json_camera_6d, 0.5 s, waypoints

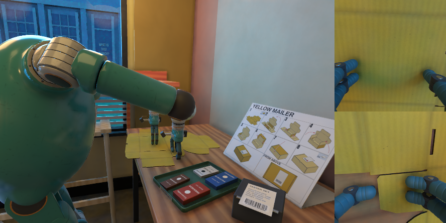R 44 218 945, -5 94 33, -17 -33 93, 39, tips 0 -28 128, 12 28 130, -12 28 130. L -80 162 1121, -2 98 19, -16 -19 97, 100, tips 0 60 145, 12 -57 146, -12 -57 146. Base. Camera 401, 3 -98 -20
{"right": {"position": [0.044, 0.218, 0.945], "rotation": [-0.985, 0.012, -0.172, -0.167, -0.330, 0.929], "gripper": 0.039, "thumb": [0.000, -0.028, 0.128], "index": [0.012, 0.028, 0.130], "middle": [-0.012, 0.028, 0.130]}, "left": {"position": [-0.080, 0.162, 1.121], "rotation": [-0.988, 0.007, -0.157, -0.156, -0.191, 0.969], "gripper": 0.100, "thumb": [0.000, 0.060, 0.145], "index": [0.012, -0.057, 0.146], "middle": [-0.012, -0.057, 0.146]}, "base": [0.000, 0.000, 0.000]}

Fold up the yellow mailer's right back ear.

{"right": {"position": [0.046, 0.219, 0.946], "rotation": [-0.985, 0.011, -0.171, -0.165, -0.334, 0.928], "gripper": 0.043, "thumb": [0.000, -0.032, 0.132], "index": [0.012, 0.029, 0.130], "middle": [-0.012, 0.029, 0.130]}, "left": {"position": [-0.078, 0.164, 1.123], "rotation": [-0.988, 0.003, -0.154, -0.151, -0.207, 0.967], "gripper": 0.084, "thumb": [0.000, 0.055, 0.146], "index": [0.012, -0.056, 0.147], "middle": [-0.012, -0.057, 0.147]}, "base": [0.000, 0.000, 0.000]}
